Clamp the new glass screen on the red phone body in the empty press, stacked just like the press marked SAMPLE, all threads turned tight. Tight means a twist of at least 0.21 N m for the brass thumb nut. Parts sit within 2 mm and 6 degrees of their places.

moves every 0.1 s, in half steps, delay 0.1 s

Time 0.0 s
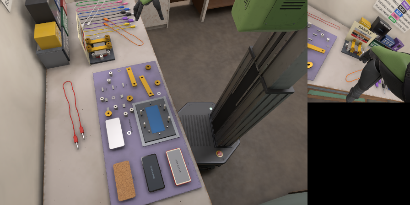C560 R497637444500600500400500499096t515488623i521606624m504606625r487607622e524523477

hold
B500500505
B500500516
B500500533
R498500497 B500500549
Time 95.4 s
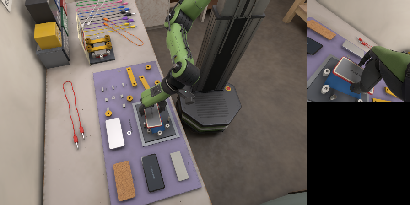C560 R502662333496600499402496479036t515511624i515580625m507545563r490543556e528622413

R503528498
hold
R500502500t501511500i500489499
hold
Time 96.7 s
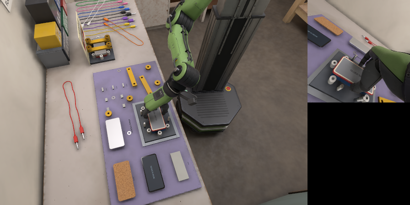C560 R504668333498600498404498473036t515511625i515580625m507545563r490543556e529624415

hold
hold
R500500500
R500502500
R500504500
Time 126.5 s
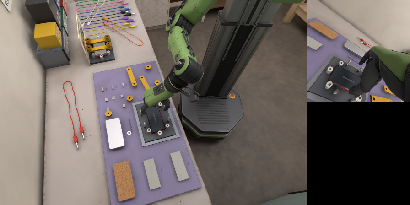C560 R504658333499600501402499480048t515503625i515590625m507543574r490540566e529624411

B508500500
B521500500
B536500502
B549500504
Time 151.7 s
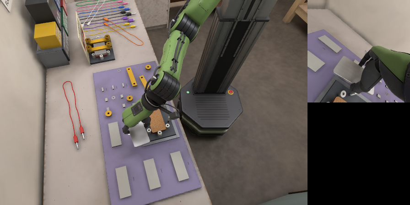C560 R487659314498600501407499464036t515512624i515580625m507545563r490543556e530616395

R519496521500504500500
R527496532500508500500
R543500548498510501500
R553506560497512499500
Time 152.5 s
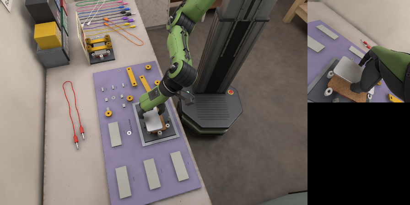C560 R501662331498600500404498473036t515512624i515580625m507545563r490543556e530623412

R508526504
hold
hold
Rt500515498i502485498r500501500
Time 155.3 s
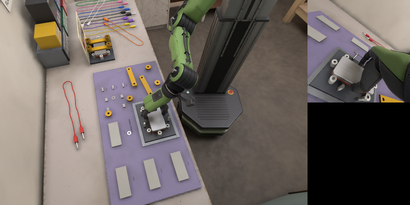C560 R504669333502600499403502476036t514511624i516580626m507545563r490543556e532626414

hold
hold
R500496500501498502500
R502492499
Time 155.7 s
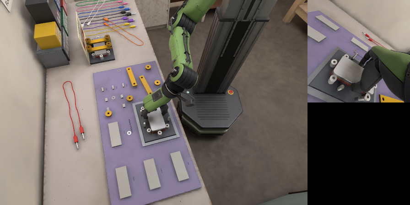C560 R504669333502600499403502476035t515512625i515580625m507545563r490543556e532626414

R502488499501496502500
R502484499499496503500
hold
hold
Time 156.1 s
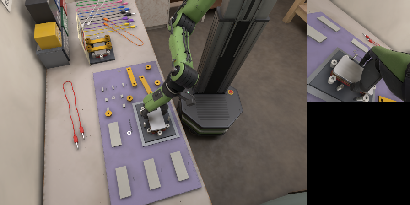C560 R504668333501600500404501474036t516512625i514580625m507545563r490543556e531625414

hold
R500500500500498500500t500515498
R502500499498496501500
R500500500497496502500
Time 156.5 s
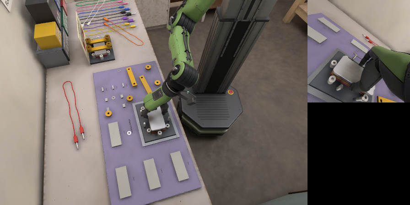C560 R504667333501600500404500473036t517512625i514580625m507545563r490543556e531625415

R500500500497496502500
hold
hold
Rt499515498i502485498
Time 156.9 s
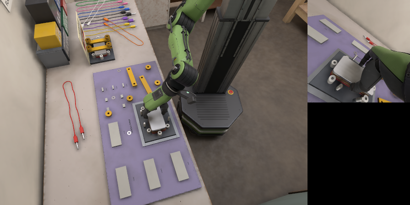C560 R504668333499600498404499470036t516511625i514580625m507545563r490543556e531625416

hold
hold
R503498501502500499500
R503500501504500499500
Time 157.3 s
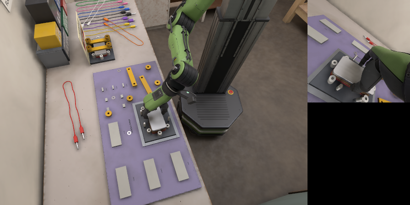C560 R504668333499600498404499471036t515511624i515580625m507545563r490543556e531625416

R502502499
R502504499502500499500
R500504500
R500504500
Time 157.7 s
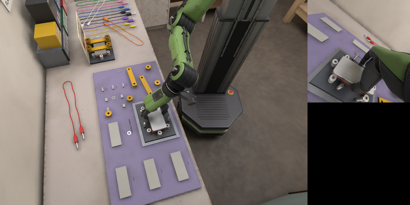C560 R504668333500600500404500470036t515511624i515580625m507545563r490543556e531626415

R500504500
hold
R501504502
hold
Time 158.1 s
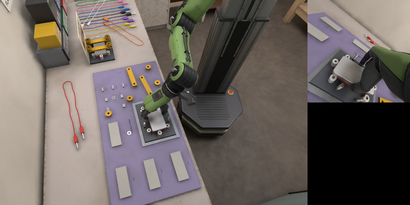C560 R504669333500600500404500470036t515511624i515580625m507545563r490543556e531626415

hold
R501494502
R501486502
R500486500
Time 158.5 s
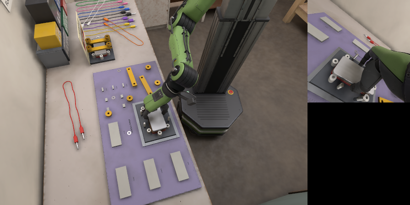C560 R504668333500600500404500471036t515511624i515580625m507545563r490543556e531626415

hold
R500496500500500500500
hold
hold
hold
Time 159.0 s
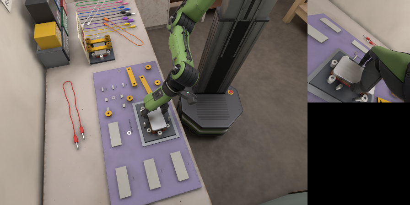C560 R504667333500600500404500471036t515511624i515580625m507545563r490543556e531625415

R502498499500502500500
R502500499499502498500
R502500499499504498500
R500500500
R500500500499504498500
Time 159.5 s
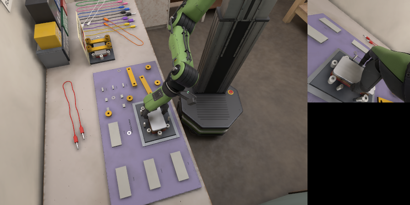C560 R504667333500600500404500472036t515511624i515580625m507545563r490543556e531625415

hold
hold
hold
hold
R500500500
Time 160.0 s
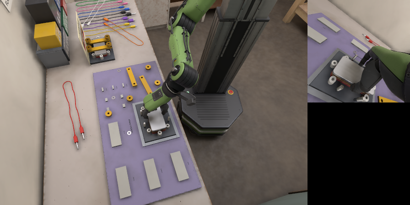C560 R504668333501600499403501474036t515511624i515580625m507545563r490543556e531625414

hold
R500502500
R500504500
R501504502
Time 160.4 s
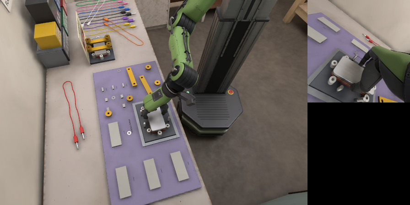C560 R504668333501600499403501474036t515511624i515580625m507545563r490543556e531625414

R501504502
R502504499
hold
R502500499
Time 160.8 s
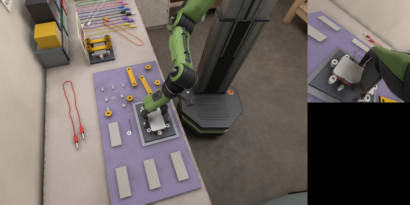C560 R504669333502600499404501474036t515511624i515580625m507545563r490543556e532626414

hold
hold
R501500502
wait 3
R500500500t501508500i501492500
Rt499500500i500499500
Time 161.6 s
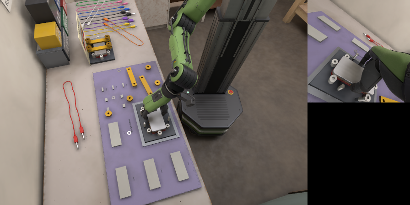C560 R504670333502600499404501474036t515511624i515580625m507545563r490543556e532626415

Rt500498500i500501500
Rt500498500i500503500
Rt500497500i500504500
Rt500493500i500508500m500499503r500499502
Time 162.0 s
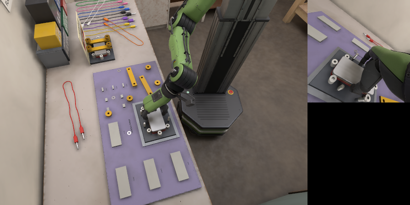C560 R504670333501600499404501474040t515509624i515583626m507545563r490543556e532626415

Rt500494500i500507500m500499506r500499505
Rr500499505
Rt500499500m500500506r500499505
Rm500500506r500499505
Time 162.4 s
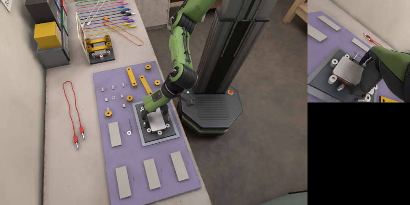C560 R504670333501600499404501474049t515503624i515590626m507543568r490542561e532626415

Rr500498504
Rr500499503
hold
hold
R502494499500502500500
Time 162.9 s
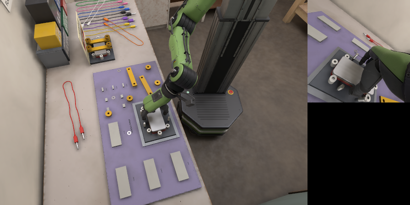C560 R504670333501600499404501474049t514503624i515590626m507543574r490540566e532626415

R502486499
R502476499500504500500
R500466500501506502500
R500454500499506503500
